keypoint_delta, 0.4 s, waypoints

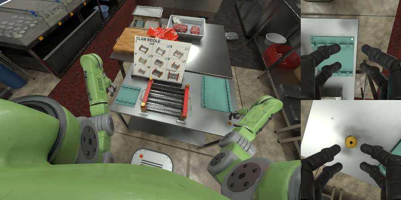R 597 746 258, 0 100 0, -28 0 96, 32, tips 18 -24 147, 18 24 147, -18 24 147, -18 -24 146. L -282 620 420, 0 100 0, -97 0 24, 34, tips 18 25 147, 18 -25 146, -18 -25 147, -18 25 147. Base. Head 13 60. Camera 787, 0 87 50, 100 0 0

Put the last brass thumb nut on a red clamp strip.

R498534501501499495499499504t500498500i500502500m500502500r500498500 L500500500496500501505500499t500500500i500500500m500500500r500500500 B500500500 E499499
